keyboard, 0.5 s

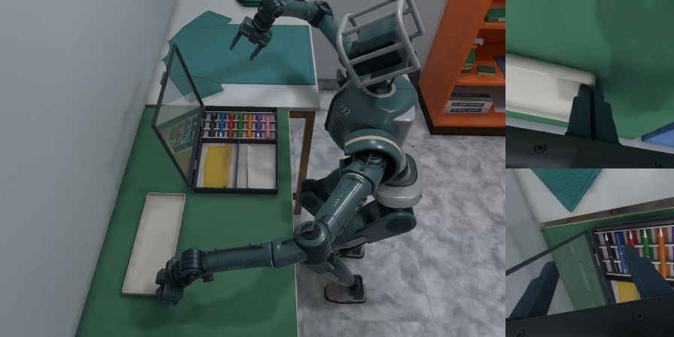R -38 883 1352, -51 86 5, 86 51 -7, 72. L -259 1125 530, -53 85 3, -4 1 -100, 2. Base. Camera 1148, 0 75 66, 100 0 0

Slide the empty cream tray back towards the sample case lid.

R> a82 r33 s96 q1 j5 L> a27 w58 x2
